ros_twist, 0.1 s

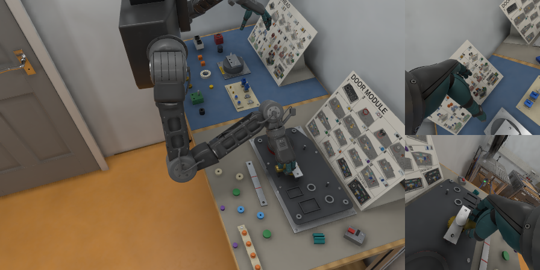R 403 -392 91, 8 0 -100, 17 -99 1, 22, tips 15 28 124, 22 65 125, 6 65 125, -11 43 56. L 417 252 254, 0 -1 -100, -98 20 0, 96, tips 15 12 123, 21 -106 124, 4 -106 125, -13 -107 122. Base. Camera 109 -1035 1097, 1 64 -77, 99 -10 -8

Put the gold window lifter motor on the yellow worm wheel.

right_twist: {linear: {x: 0.000, y: -0.004, z: -0.033}, angular: {x: 0.00, y: 0.00, z: 0.00}}
right_gripper: {position: 0.007}
right_thumb: {thumb_x: -0.006, thumb_y: -0.038, thumb_z: 0.025}
right_index: {index_x: 0.003, index_y: 0.024, index_z: 0.017}
right_middle: {middle_x: 0.002, middle_y: 0.021, middle_z: 0.010}
right_ring: {ring_x: 0.000, ring_y: 0.000, ring_z: 0.000}
left_twist: {linear: {x: 0.000, y: 0.000, z: 0.000}, angular: {x: 0.00, y: 0.00, z: 0.00}}
left_gripper: {position: 0.096}
left_thumb: {thumb_x: 0.000, thumb_y: 0.000, thumb_z: 0.000}
left_index: {index_x: 0.000, index_y: 0.000, index_z: 0.000}
left_middle: {middle_x: 0.000, middle_y: 0.000, middle_z: 0.000}
left_ring: {ring_x: 0.000, ring_y: 0.000, ring_z: 0.000}
cmd_vel: {linear: {x: 0.000, y: 0.000}, angular: {z: 0.00}}
